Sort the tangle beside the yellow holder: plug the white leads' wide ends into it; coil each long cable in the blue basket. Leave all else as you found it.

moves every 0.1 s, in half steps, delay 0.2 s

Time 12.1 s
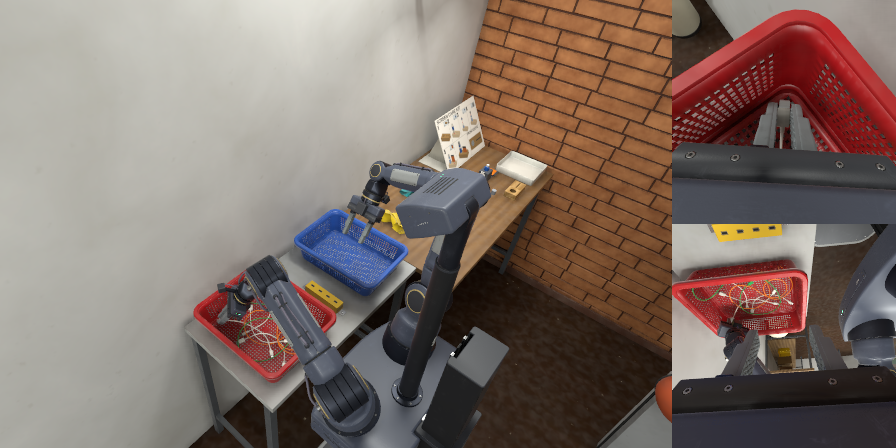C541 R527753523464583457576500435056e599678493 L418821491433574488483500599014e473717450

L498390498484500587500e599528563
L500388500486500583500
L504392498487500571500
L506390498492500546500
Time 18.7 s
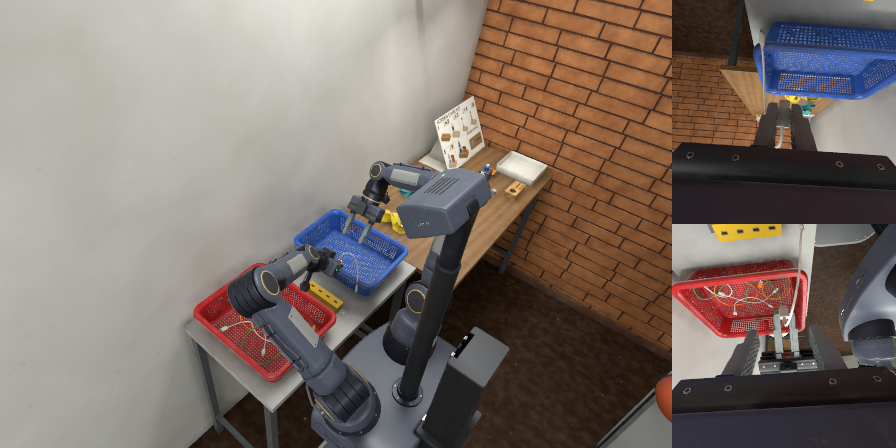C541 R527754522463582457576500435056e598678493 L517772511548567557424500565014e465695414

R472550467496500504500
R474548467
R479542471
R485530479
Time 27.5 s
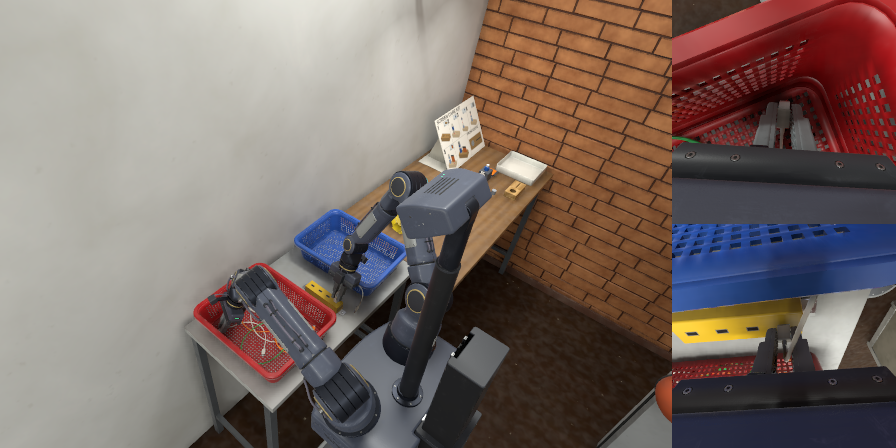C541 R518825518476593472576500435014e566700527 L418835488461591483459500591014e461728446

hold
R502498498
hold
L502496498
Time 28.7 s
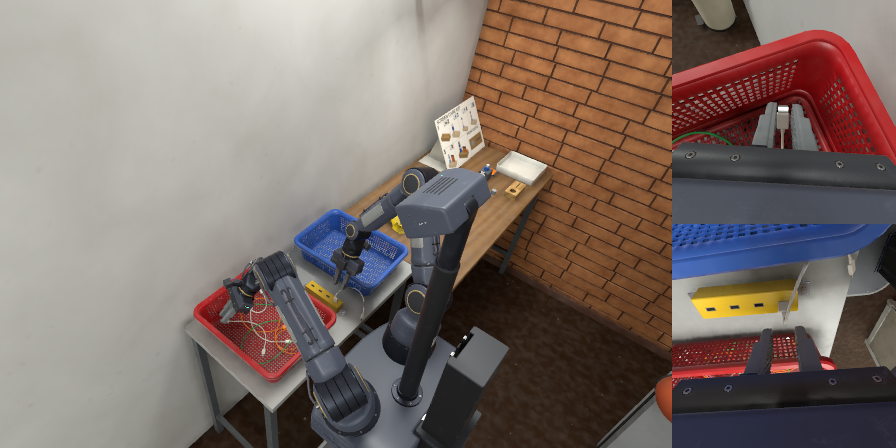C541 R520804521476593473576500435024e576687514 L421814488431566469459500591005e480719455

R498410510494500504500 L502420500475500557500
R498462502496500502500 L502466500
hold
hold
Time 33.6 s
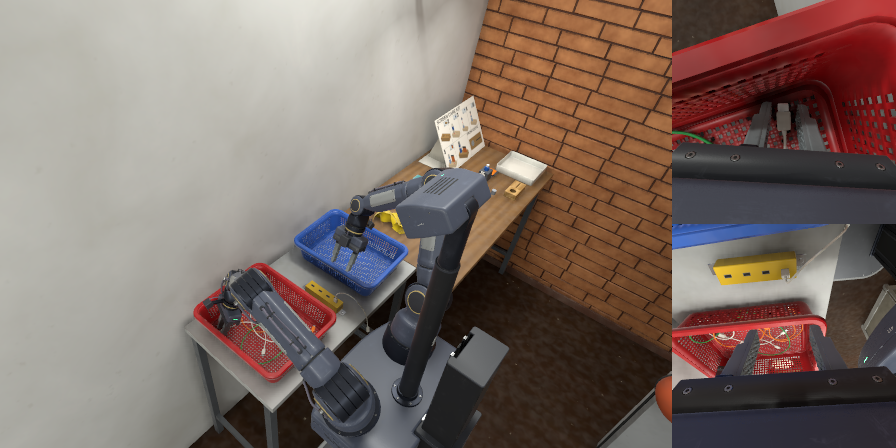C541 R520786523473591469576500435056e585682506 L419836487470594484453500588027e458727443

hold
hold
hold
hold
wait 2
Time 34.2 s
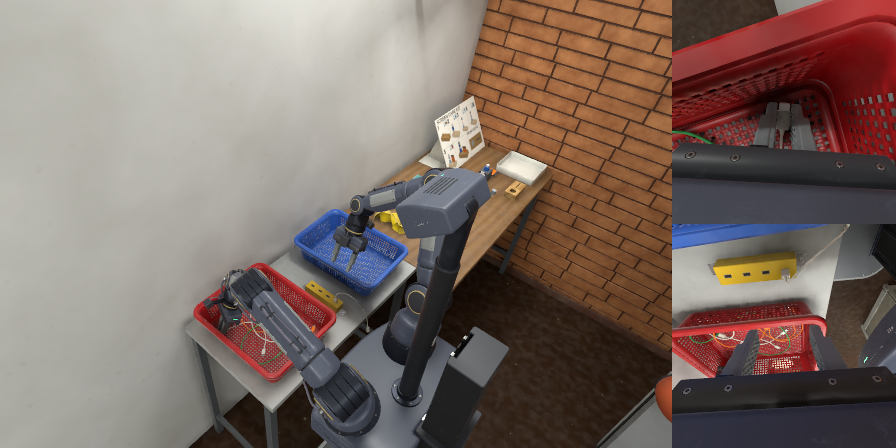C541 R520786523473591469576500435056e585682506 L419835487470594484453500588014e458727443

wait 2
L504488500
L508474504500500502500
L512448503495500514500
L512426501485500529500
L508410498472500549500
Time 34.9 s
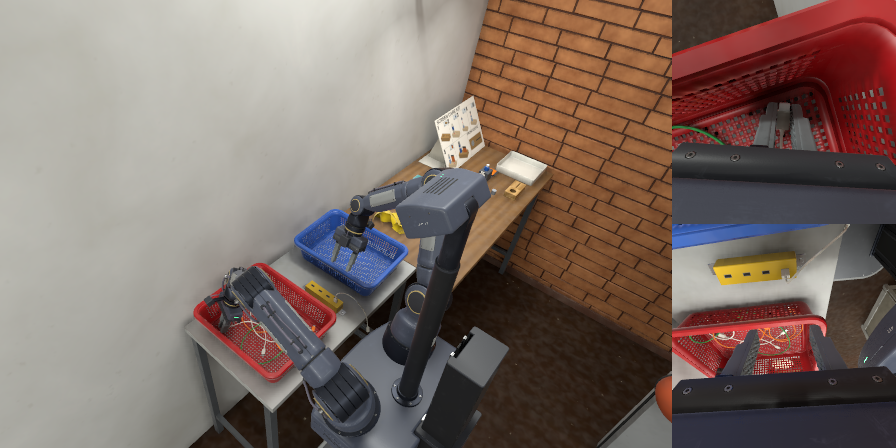C541 R520786523474591469576500435056e585682506 L420830487466592482453500588014e462723443

L502396496461500568500
L502388496458500580500
L502382498458500584500e605526569
L502382500461500574500
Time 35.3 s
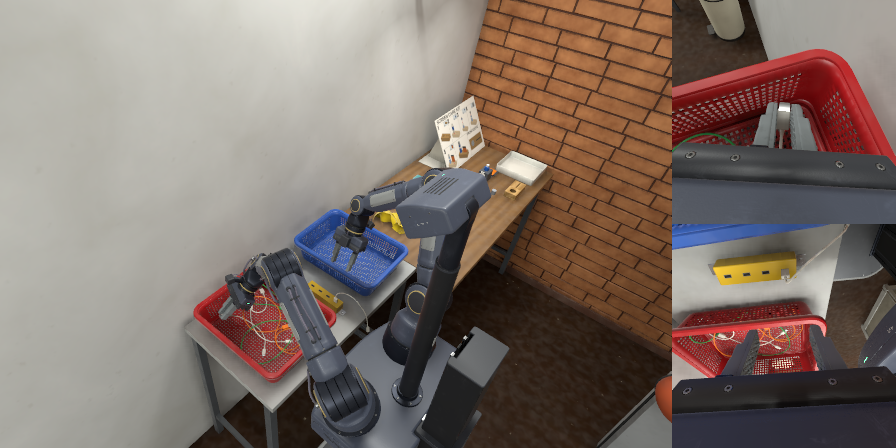C541 R520786523473591469576500435056e585682506 L421808487429560463454500589014e483718457

L504380500469500562500
L504382498482500537500
L502384498
L502390498
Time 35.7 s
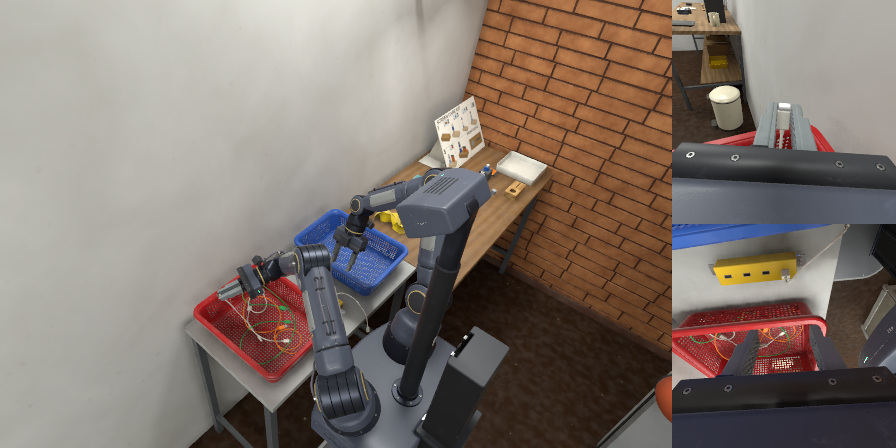C541 R520786523473591469576500435056e585682506 L422782488412516455454499589014e498719463

L512404499506500494500
L543440510525502473500
L575482521544502452500
L602512531559502435500
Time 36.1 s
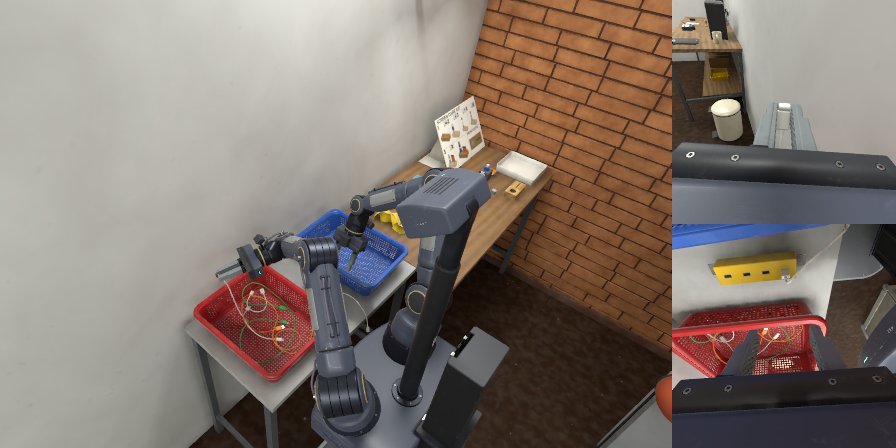C541 R520786523473591469576500435056e585682506 L426763489414526457454496589014e500704453

L618530539565502427500
L630532544570498421500
L632530544568496417500
L638524548568496415500
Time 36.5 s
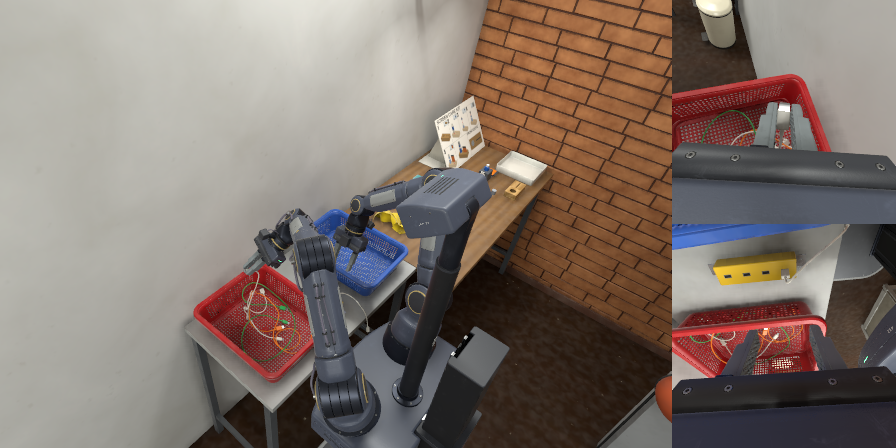C541 R520786523473591469576500435056e585682506 L451768497442580483449480584014e495689436

L638518548566496415500
L638514548564496413500
L630508544560496415500
L630504544558496413500
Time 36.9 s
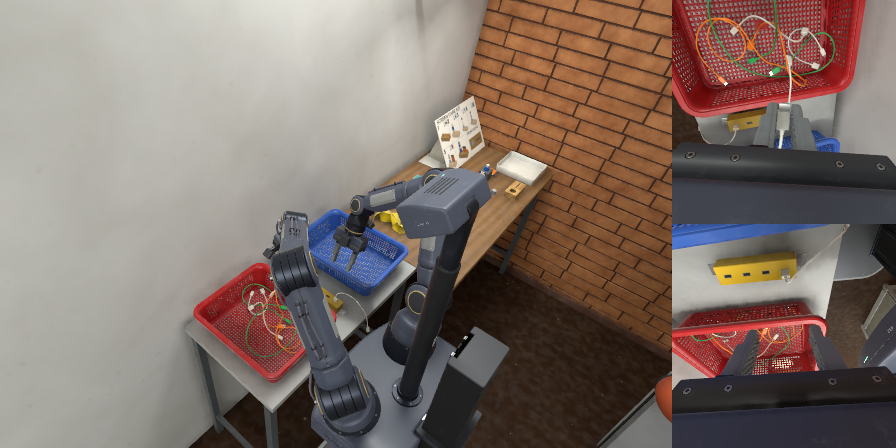C541 R520786523473591469576500435056e585682506 L480772507500596527434480572014e484685419

L620498540554498417500
L594496532543498432500
L565494521532498450500
L535494510519500471500
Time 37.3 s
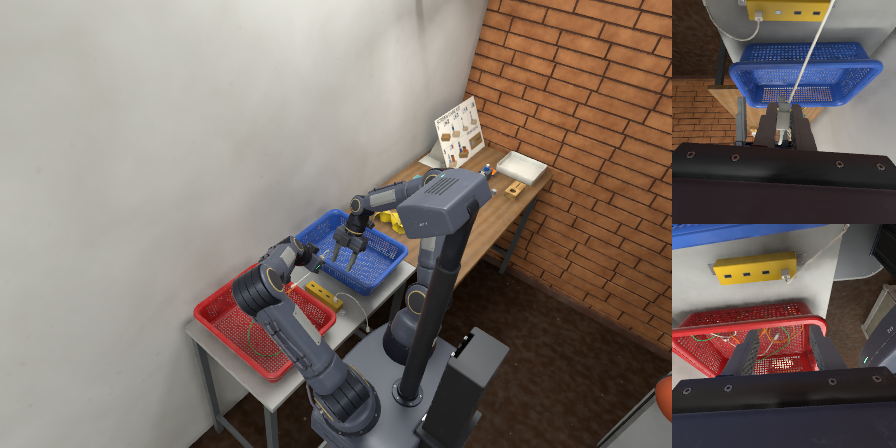C541 R520786523473591469576500435056e585682506 L506772516548564560425495566014e462698414

L512496501
hold
hold
hold
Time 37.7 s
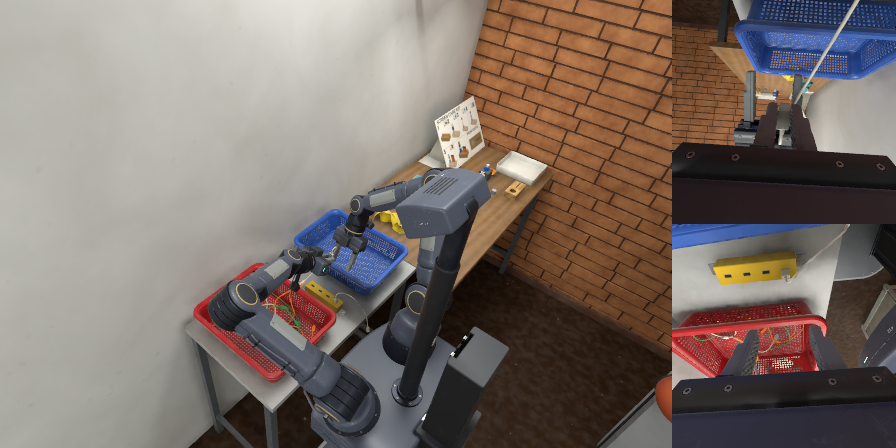C541 R520786523473591469576500435056e585682506 L510772518555553564424499566014e454707414

hold
hold
hold
hold
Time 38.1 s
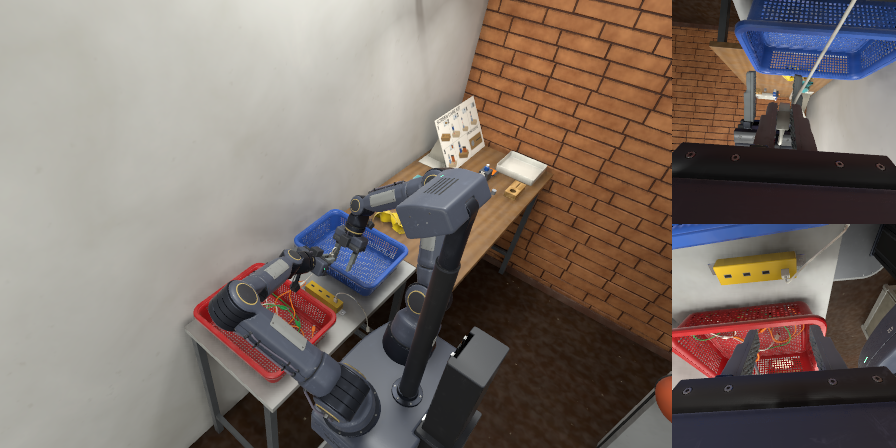C541 R520786523473591469576500435056e585682506 L510772518555553564424500565014e454707414

hold
hold
hold
hold
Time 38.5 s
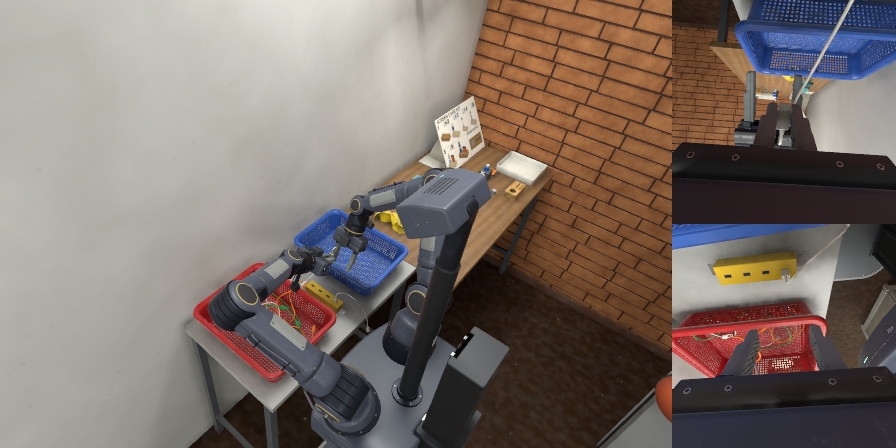C541 R520786523473591469576500435056e585682506 L510772518555553564424500565014e454707414

hold
hold
hold
hold
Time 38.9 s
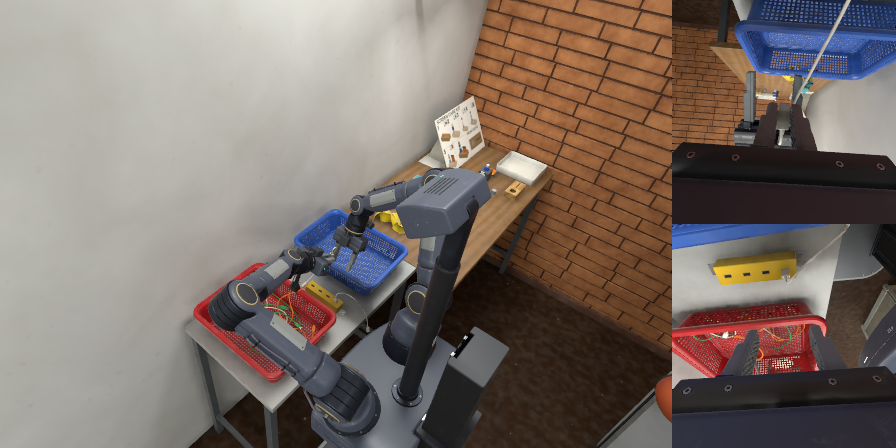C541 R520786523473591469576500435056e585682506 L510772518555553564424500565014e454707414

hold
hold
hold
hold
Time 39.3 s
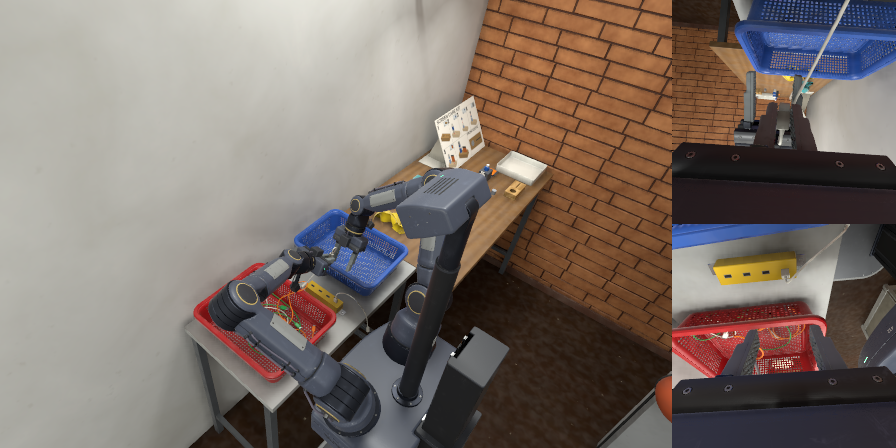C541 R520786523473591469576500435056e585682506 L510772518555553564424500565014e454707414

hold
hold
hold
hold
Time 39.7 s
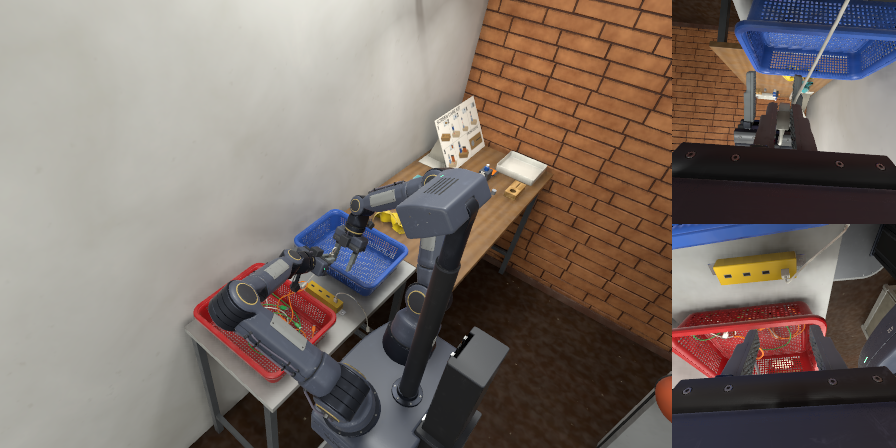C541 R520786523473591469576500435056e585682506 L510772518555553564424500565014e454707414

hold
hold
hold
hold
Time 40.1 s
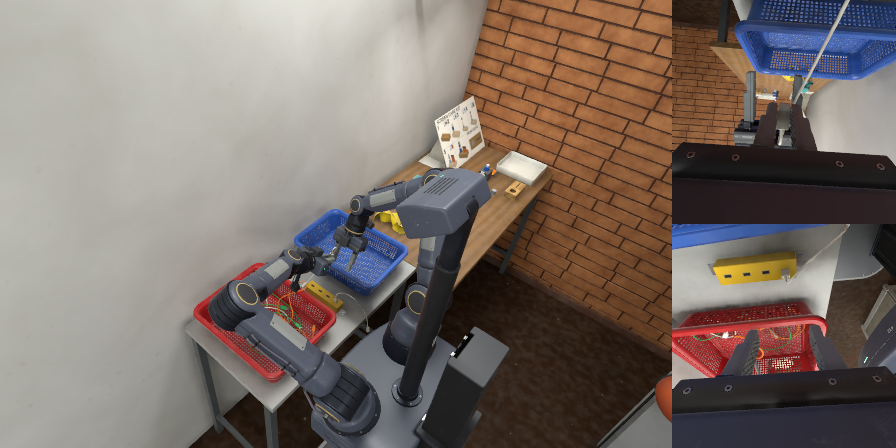C541 R520786523473591469576500435056e585682506 L510772518555553564424500565014e454707414

hold
hold
hold
R504488504
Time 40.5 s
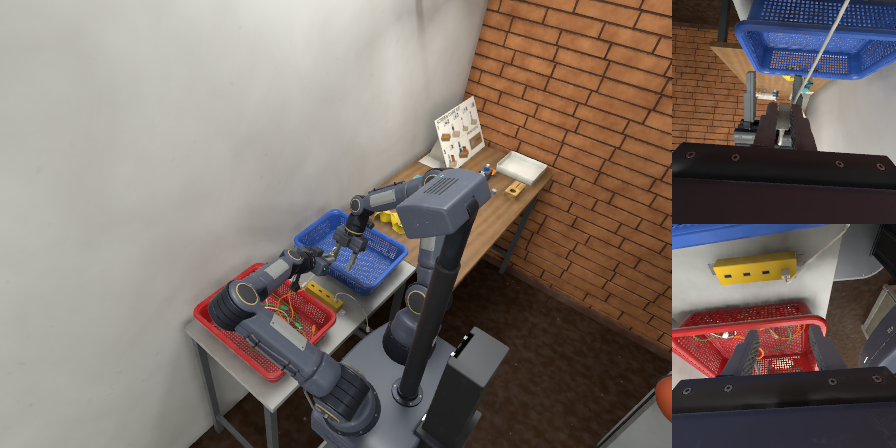C541 R520786523473591469576500435056e585682506 L510772518555553564424500565014e454707414

R506474510
R513452519
R515434527
R511416526498500502500
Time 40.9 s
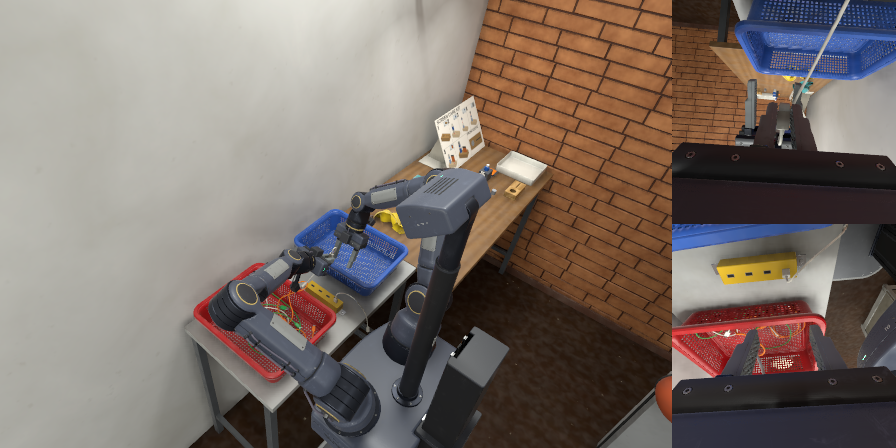C541 R521780526473591469576500435056e587681504 L510772518555553564424500565014e454707414

R501410514496500504500
R490408502494500506500
R484418493492500506500
R485440489494500504500
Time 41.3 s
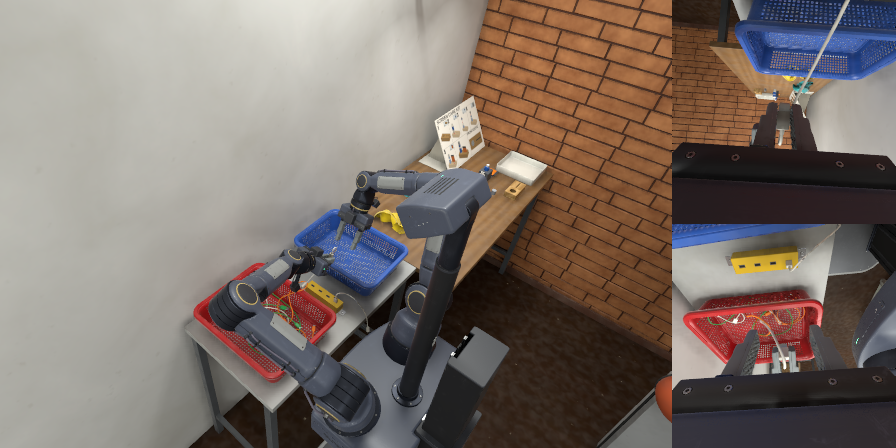C541 R522761530471590466576500435056e592679499 L510772518555553564424500565014e454707414

R490462490496500502500
R494482494
R498494496498500502500
hold
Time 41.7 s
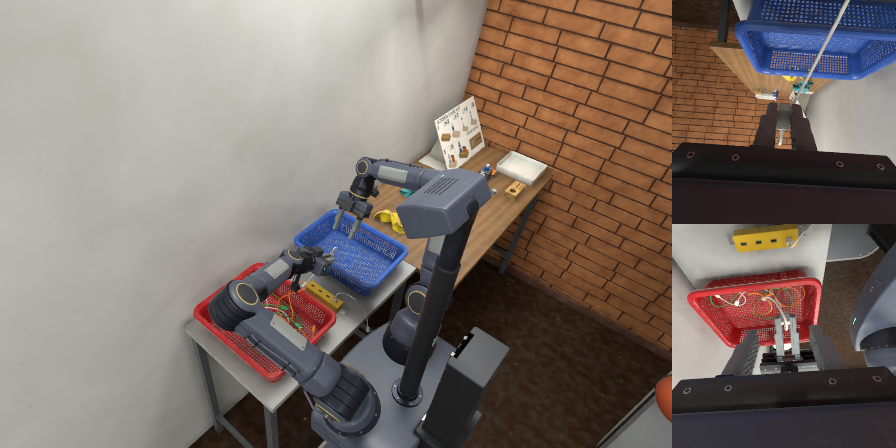C541 R519752528469588464576500435056e593679498 L510772518555553564424500565014e454707414

hold
R496512490498500502500
R487526481496500504474
R481542471496500504500
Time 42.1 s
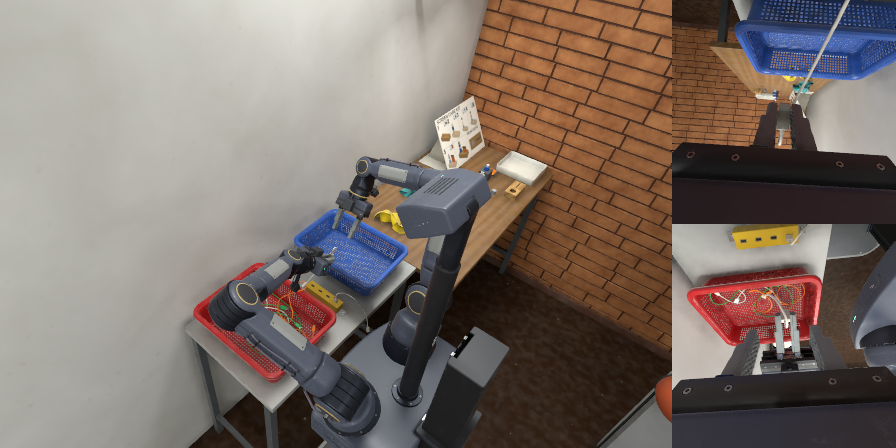C541 R518753528468587463576500435056e592679498 L510772518555553564424500565014e454707414

R476550467496500504500
R477550469496500504500
R481542475
R489530482
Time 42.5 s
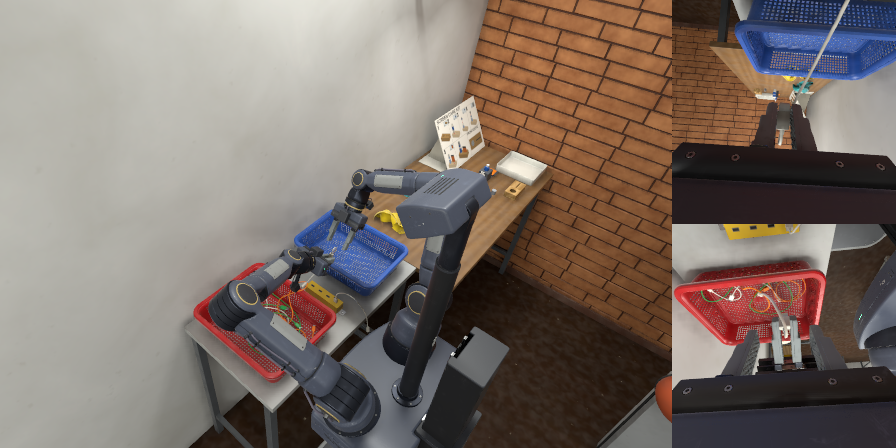C541 R513764521465585460576500435044e589680501 L510772518555553564424500565014e454707414

R493520486
R496512490
R498506494
hold
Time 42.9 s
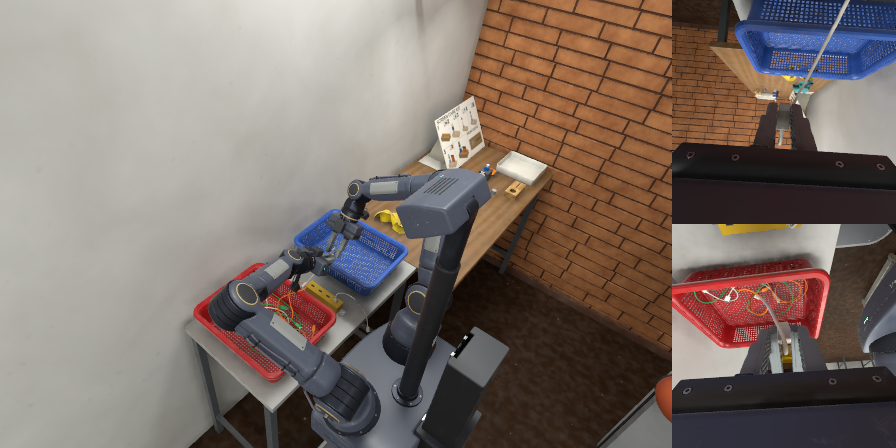C541 R511769519465584459576500435030e588681503 L510772518555553564424500565014e454707414

hold
R500498498500500500470
hold
hold
hold
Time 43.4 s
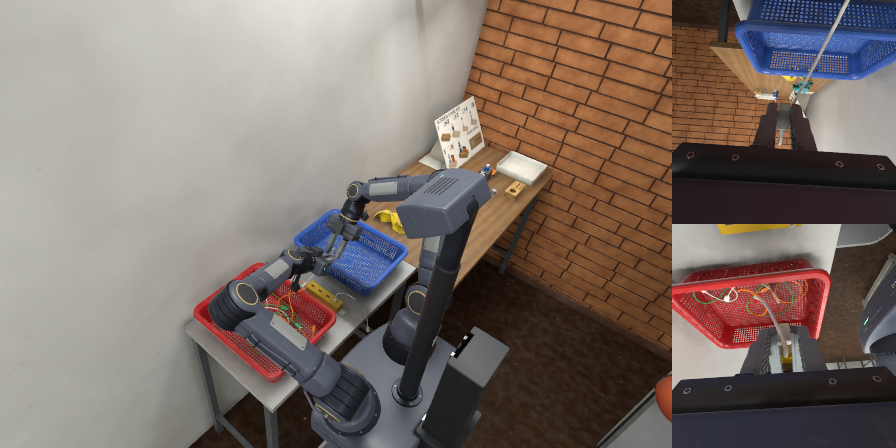C541 R511769519465584459576500435030e587681503 L510772518555553564424500565014e454707414

hold
hold
hold
hold
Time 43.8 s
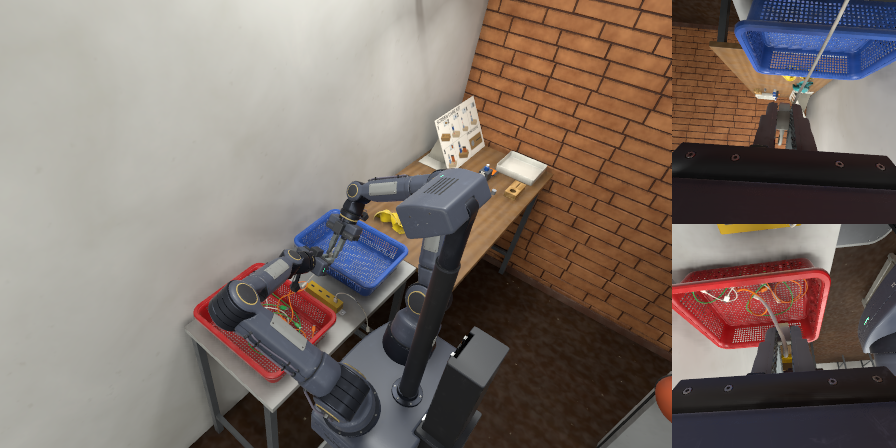C541 R511769519465584459576500435014e587681503 L510772518555553564424500565014e454707414

L502500498500500500516
hold
hold
hold
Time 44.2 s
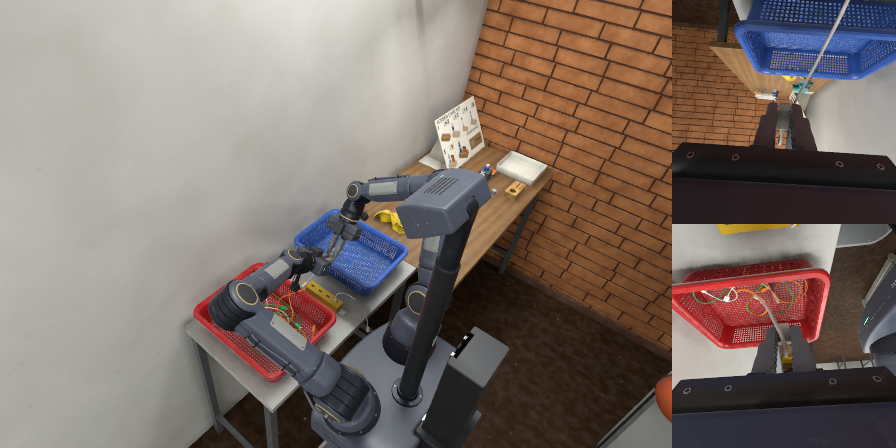C541 R511769519465584459576500435014e587681503 L510772518555553564424500565014e454707414

hold
L500498498
L498494494
R502500498 L491488486
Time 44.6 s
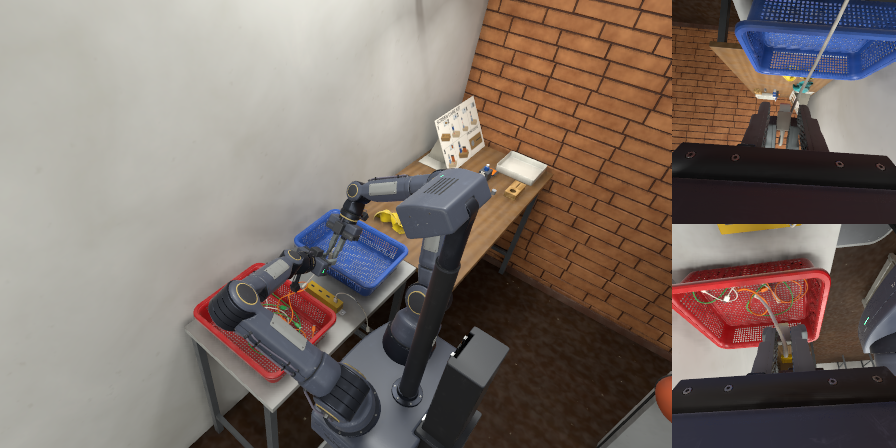C541 R511769519465584459576500435014e587681503 L510772518555553564424500565030e454707414

R496510502502500500500 L479484477500500502500
R487526513506500496500 L462480468498502508500
R475548523510500494500 L441492471491506522497
R463568532512500491500 L417520484484514543500
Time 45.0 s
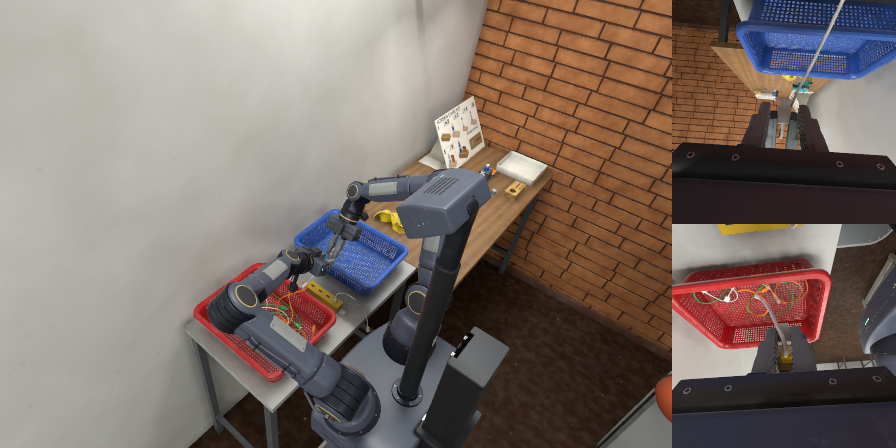C541 R510771519465585460576500435014e585682505 L507769514555554564425499566030e454704408

R458580540514500489500 L400542495477522557500
R458580540514500489500 L386552501469526566500
R458578538514500489500 L378556502465532570500
R460578538514500489500 L378554502461534568500
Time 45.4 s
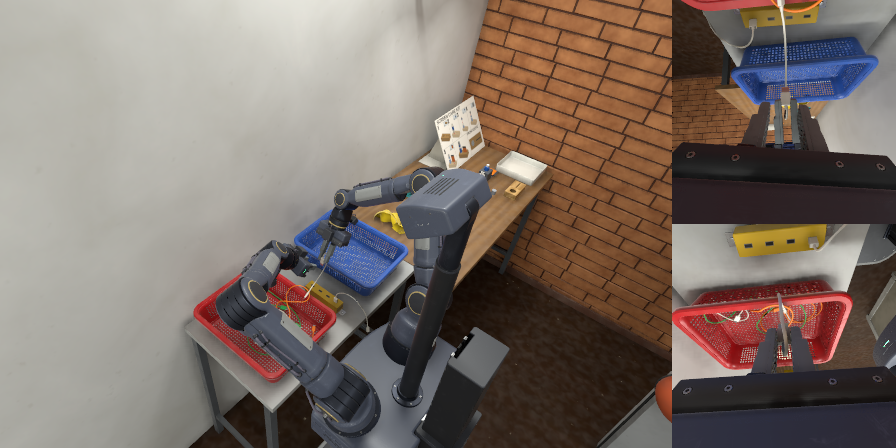C541 R502787527472590467576500435014e571688514 L487775512540578549436485576028e463696414

R466578534514500491500 L378554502457536566500
R477578527512502493500 L384550501455538560500
R493572518508502496500e453538516 L400540501460532548500
R512568507504500498500 L428528499470524535500
